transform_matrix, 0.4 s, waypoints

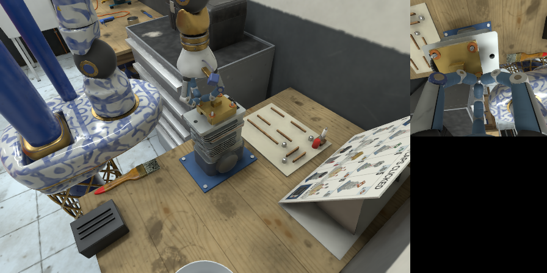R 229 -278 259, 0 0 -100, -75 66 0, 9, tips 0 -13 132, 11 6 133, -11 6 133. Base. Camera -11 -678 622, 36 58 -73, 82 -57 -4
matrix: -0.656 -0.755 0.003 0.229 -0.755 0.656 0.003 -0.278 -0.004 0.000 -1.000 0.259; gripper: 0.009; thumb: 0.000 -0.013 0.132; index: 0.011 0.006 0.133; middle: -0.011 0.006 0.133
base: 0.000 0.000 0.000

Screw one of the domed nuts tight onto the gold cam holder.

matrix: -0.397 -0.918 0.003 0.229 -0.918 0.397 0.003 -0.277 -0.004 -0.001 -1.000 0.258; gripper: 0.016; thumb: 0.000 -0.016 0.132; index: 0.014 0.008 0.132; middle: -0.014 0.008 0.132
